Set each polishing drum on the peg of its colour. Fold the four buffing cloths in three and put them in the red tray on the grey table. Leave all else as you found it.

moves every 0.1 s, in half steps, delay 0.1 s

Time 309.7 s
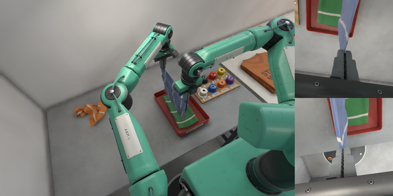C553 R533657364500600500591500542002e619599394 L509657418500600500409500459002e462617338

hold
hold
R500498496 L498498496
R499498495 L496496495
hold
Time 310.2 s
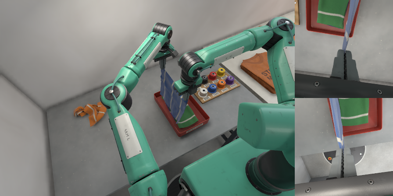C553 R533657364500600500591500542002e619599394 L509657418500600500409500459002e461616338

hold
hold
hold
hold
hold
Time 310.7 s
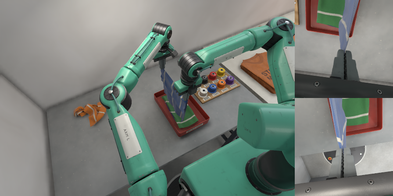C553 R533657364500600500591500542002e619599394 L508656418500600500409500458002e461616338

hold
hold
hold
hold
hold
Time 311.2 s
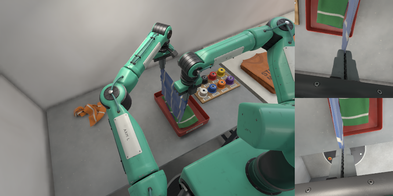C553 R533657364500600500591500542002e619599394 L508656417500600500409500458002e461616338

hold
hold
hold
hold
hold
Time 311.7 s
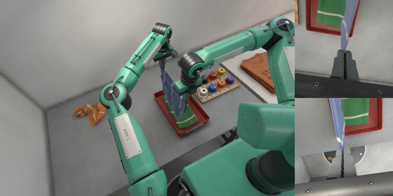C553 R533657364500600500591500542002e619599394 L508656417500600500409500458002e461616338

hold
hold
hold
R501512498 L501510498
R504526498 L503524499
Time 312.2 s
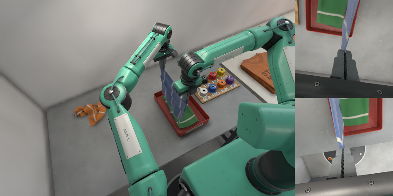C553 R533657364500600500591500542002e619599394 L508656417500600500409500458002e461616338

R507538500 L508540502
R514546504 L514548504
R527542509 L525542508
R538534514 L537534513
R543532514 L545530515
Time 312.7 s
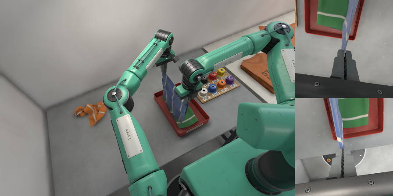C553 R536667366500600500591500542002e623605395 L511667419500600500409500458002e464622340

R543532514 L545530515
R540532515500500496500 L540532515502500497500
R539532517502500492500 L537534516505500491500
R536534515503500490500 L536534515506500490500e531520507
R536536515503500490500 L536534515505500491500
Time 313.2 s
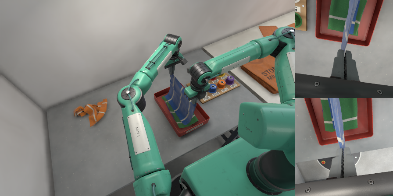C553 R548676371502600501591497542002e634611395 L523676424502600501409503458002e474628343

R537536513504500493500 L538536514505500491500
R538538514504500493500 L537540513505500491500
R537536516505500491500 L537536513505502491500
R536538515503500490500 L536538515505500491500
R534538514503500490500 L535538512505500491500
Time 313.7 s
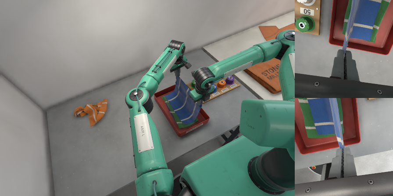C553 R558687376510599505590489542002e640614394 L533687429510599505409511459002e481634345

R530536511505502491500 L530536511505500491500
R519522504 L517522506
R505506499501500498500 L505506499
hold
hold
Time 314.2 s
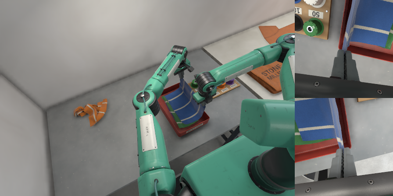C553 R564695378515599507590483541002e643618394 L540694432516598507410517459002e487639345

hold
hold
hold
R499498497
hold
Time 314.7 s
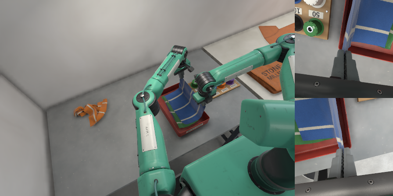C553 R564695378515599507590483541002e643618394 L540694432516598508410517459002e487639345

hold
hold
hold
hold
hold
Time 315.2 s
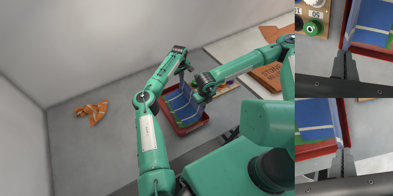C553 R564695378515599507590483541002e643618394 L540694432516598508410517459002e487639345

hold
hold
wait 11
R504508500502500497500 L503508499500500496500
R509518501504500493500 L509518501502500492500
R507532500 L507532500
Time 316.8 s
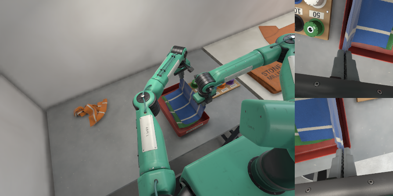C553 R565696379517598508589481541002e642618394 L540696432518598508411519459002e487639345

R501540498 L501540498
R491544495 L491544495
R483544490 L483544490
R473540486 L472540485
R468536483 L468536483
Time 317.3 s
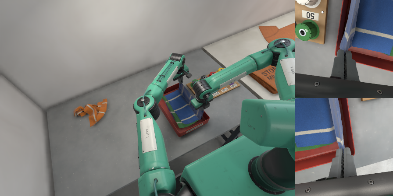C553 R563708378519598508589480541002e638624395 L539707432519598508411521459002e487646344

R466534482e453520509 L466532482
R465530481 L465530481
R463526480 L463526480
R460524481 L459524480
R459524480 L459522480e463512487
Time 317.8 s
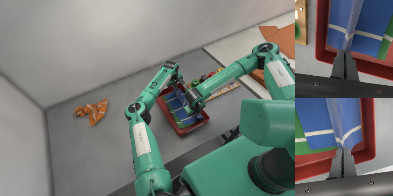C553 R554717374519598509589479541002e626630397 L530716427519598509411521459002e477652340

R460524478 L460524481e466510486
R463526480 L462526482
R465530481 L465530481
R466532482 L466530482
R468530483 L466530482
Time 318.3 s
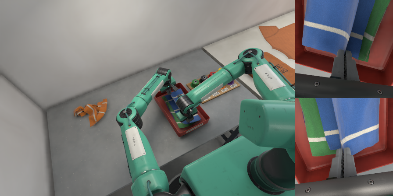C553 R544725369519598508589479541002e613637398 L519724423519598508411521459002e467656336

R473524486 L472524485
R479518488 L480516490
L490508494
R498500496
hold
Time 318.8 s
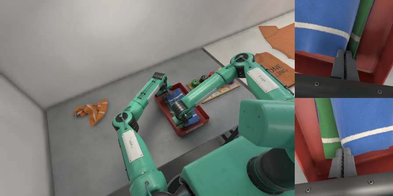C553 R538730367519598509589479541002e606642397 L514729420519598508411521459002e462659333

hold
R496500495500500500514 L495498497500500500515
R492500493500500500522e488496500 L490498494500500500521
R488498493 L488498493
R487496494500500500510 L489498491500500500511
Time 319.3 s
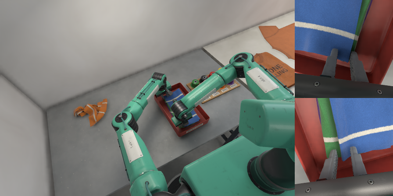C553 R537730366519598508589480541024e605641397 L513729420519598508411521459023e461660333

R488498493 L489498491
R490496494 L490494494
R491480495 L491480495
R492462493 L492460493
R491442492499498502500 L491440492501500503500
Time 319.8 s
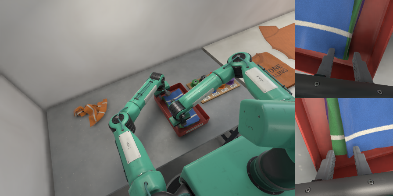C553 R534727365519598508589480541034e602641397 L510727418519598508411521459034e458659332

R489428491498498508500 L486428492498498508500e488456509
R490424494492494516500 L488422493492494516500e505440522
R492428493488492523500 L492426493488490523500e522444525
R496442495489492522500 L496442495489492522500e529458525
R498462496491494515500 L498460496491494515500
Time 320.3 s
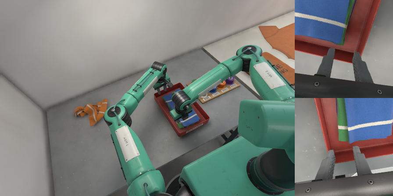C553 R532709363505600503589494546034e609632398 L507708417506600503411507454034e456647334

R497480498 L496480495495496509500
L498492496
R498498496500500500500
hold
R501500498500498500500 L498498496
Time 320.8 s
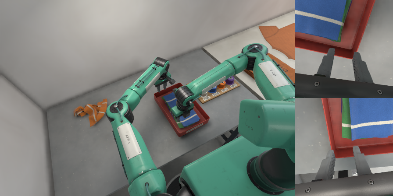C553 R531705363500600500588500548034e614631398 L507705417500600500412500452034e459643337

R501498498500490500500 L488496493500496500500
R501496498501482503500 L475492487500490500500
R500494500501474503500 L459488482500484500500
R502492501499468502500 L451486480500480500500
R502492501499464502500 L448484478500480500500
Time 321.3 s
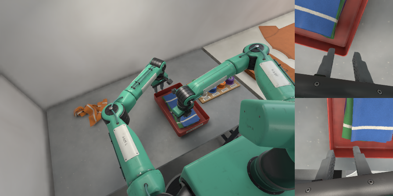C553 R531704364498600500579502561034e615630398 L500703414500600500417500444034e455643334

R503492499501464503500 L446484477500480500503
R501492498500464504500e507490500 L446486477500478500500e459492475
R500492500498464503500 L448486478500478500500
R502490501499464502500 L448484478500478500500
R503490502501462503500 L449486476500478500504
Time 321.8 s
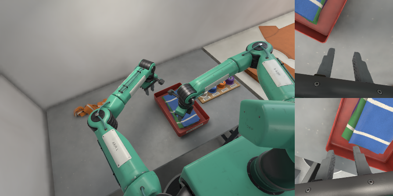C553 R532703364496600498554504584034e618628398 L486699409500600500430500429037e443641327

R504492500500462504500 L448486478500480500500
R503492499498464503500 L448484478498480499500
R503492499499464502500 L448484478498478499500
R502492501501464503500 L448486478500478500500
R502492501501464503500 L446488477500480500500e472492476
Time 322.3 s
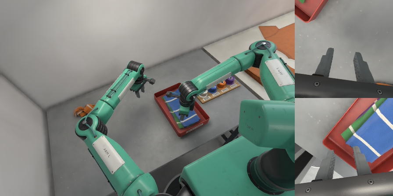C553 R533701365494600495521506597034e620627398 L472696403501600500446500416038e433640320

R504492500498464503500 L446490477500480500500e472490473
R504492500498464503500 L445494478500478500500
R504492500501464503500 L444498480499478502500
R502490501501464503500 L444502480499478502500
R503490499498464503500 L444504480500480500500
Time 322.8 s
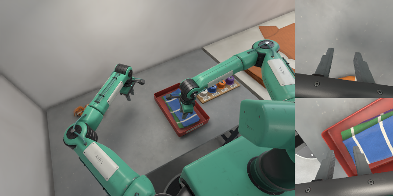C553 R533699366493599493487506599034e623626398 L457695398500600500464500407038e424639311

R503492499498464503500e504496500 L441506481500480500500
R504492500500464504500e505490499 L441508481500480500500
R503492502500464504500e505496503 L442508479500478500500
R503492502499464502500 L442508479500478500500
R503492502499464502500 L443506482500480500500
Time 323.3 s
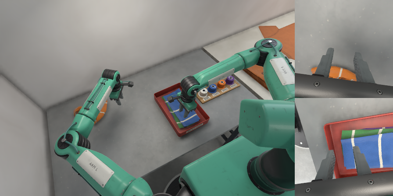C553 R534697366492599489454506589034e625625398 L441697393500600500483500401038e418640303

R503490499500464504500 L443508482500480500500
R503490499499464506500 L443508482500478500500
R504492500499464506500 L444506480500478500500
R503492502497464505500 L444506480502480501500
R502490501497464505500 L443508482501480503500e490498482
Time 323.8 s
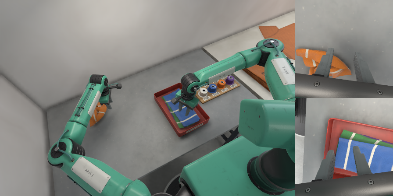C553 R534695367492599486427504568034e627625398 L425700388501600500503500400038e414641296

R502490501497464505500 L441508481499478502500e492498486
R503490502496464507500 L443506482500480500500e493498489
R500488504493468512500 L444506480500480500500
R493488503489474514500 L444508480500480500500
R489490503487496513500 L446512481500480500500
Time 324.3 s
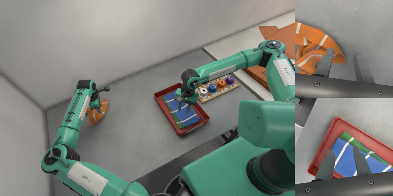C553 R534692368490597478409500541034e629627397 L409702383500600500522500402038e411640290

R486494503484518511500e518510497 L446516481500482500500
R486494501485530510500e516510496 L448522482500484500500
R486496501486532508500e516516496 L452528483502486501500
R486496501486534508500e516514496 L457532483501488503500
R488498500486532508500 L458538484499490502500
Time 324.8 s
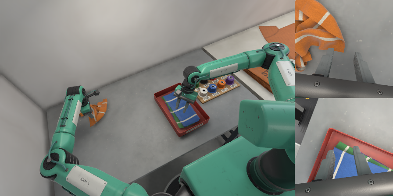C553 R530691369476592469418498558034e634630396 L394709379500600500537500407038e410642287

R490496501490526505500 L468528487500494500500
R493498500492518505500 L480518490500496500500
R498498499496510502500 L490508494
R501498498
hold
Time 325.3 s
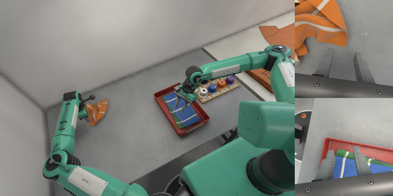C553 R527691370467588467430500572034e637632395 L388715376500600500541499409038e410646286

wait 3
R503500499 L504496500
hold
L504496500
hold
hold
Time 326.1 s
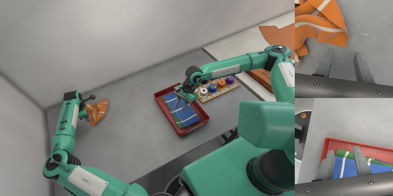C553 R527691370467588467430500571034e637632395 L388715377500600500541500409038e410646287

L497512501
L493528503
L492542505500502500500
L490552505502504501500
L490556505502504501500
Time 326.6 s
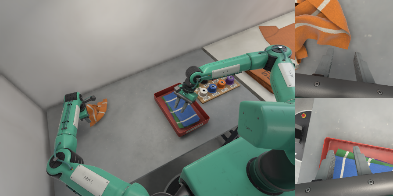C553 R527691370467588467430500571034e637632395 L387720378500600500541499409038e412648289

L492554505500504500500e527522533
L496544502e524516531
L500530500
L502522497
L502516497
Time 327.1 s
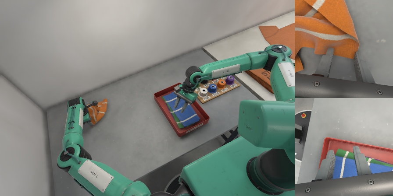C553 R527691370467588467430500571034e637632395 L385734379501600500538499407038e416654295

L501512498
L503506499
hold
hold
L501504498500500500493
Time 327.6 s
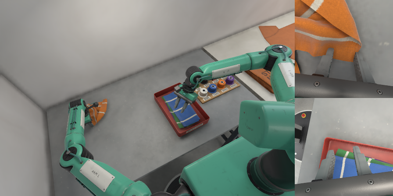C553 R528691370467588467430500571034e637632395 L384737379500600500538500408038e417655295

hold
hold
hold
L504504498500500500494
hold
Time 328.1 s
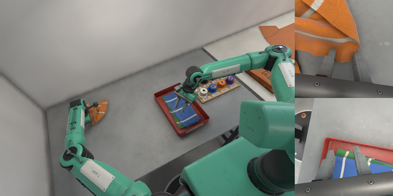C553 R528691370467588467430500571034e637632395 L384737379500600500538500408026e417655295

hold
L502504497500500500492
hold
L502504497500500500494
hold
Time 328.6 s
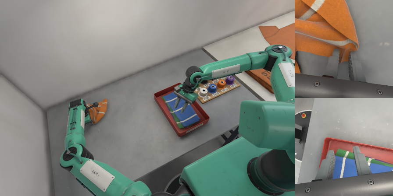C553 R528691370467588467430500571034e637632395 L384737379500600500538500408012e417655295

L502504497500500500495
hold
hold
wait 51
L505484496
L508464495
